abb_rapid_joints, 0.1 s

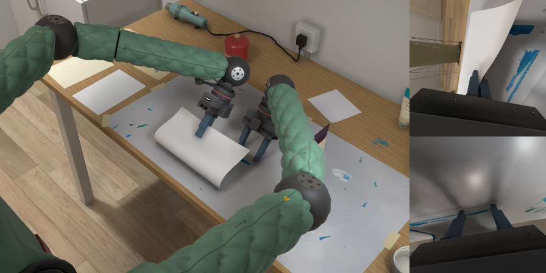R joints 73 2 -89 48 102 -102 48, 844 108 16, -56 1 -83, -1 -100 0, 58. L joints 80 36 -98 79 112 -105 -46, 763 229 65, -66 1 -75, 75 -1 -66, 2. Torso joints 665. Camera 36 -527 1070, 50 51 -70, 71 -70 0
T_ROB_R: MoveAbsJ [73.3,2.4,-88.8,48.3,101.7,-101.9,47.9], vmax, fine, tool0;
T_ROB_R: g_MoveTo 57.6;
T_ROB_L: MoveAbsJ [79.9,36.3,-98.3,79.2,111.7,-104.8,-46.5], vmax, fine, tool0;
T_ROB_L: g_MoveTo 1.6;
Set_torso [665.2];

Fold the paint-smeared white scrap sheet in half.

T_ROB_R: MoveAbsJ [72.9,2.6,-89.0,48.8,101.6,-101.5,48.2], vmax, fine, tool0;
T_ROB_L: MoveAbsJ [79.9,29.7,-104.1,66.6,116.8,-108.8,-53.3], vmax, fine, tool0;
T_ROB_L: g_MoveTo 0.0;
